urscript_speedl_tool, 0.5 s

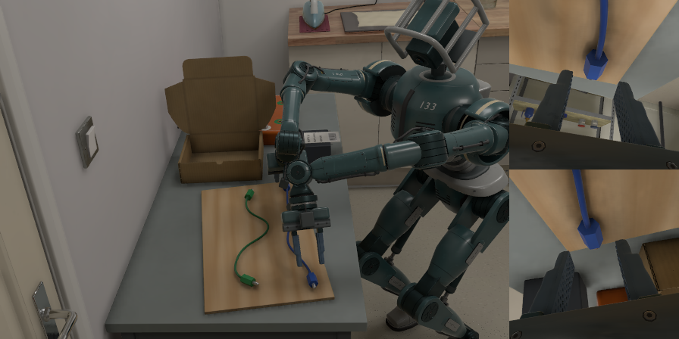R 32 870 1497, -4 83 56, -100 0 -7, 42. L 71 870 1099, 6 82 -57, 100 -1 9, 42. Base. Camera 1730, -3 49 87, 100 7 0

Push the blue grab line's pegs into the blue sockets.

speedl(in_tool([0.013, 0.000, 0.065, 0.00, 0.00, 0.00]), a=5) # right
rq_move(159) # right
speedl(in_tool([0.016, -0.001, 0.065, 0.01, 0.00, 0.01]), a=5) # left
rq_move(159) # left
set_base([0.000, 0.000, 0.000])
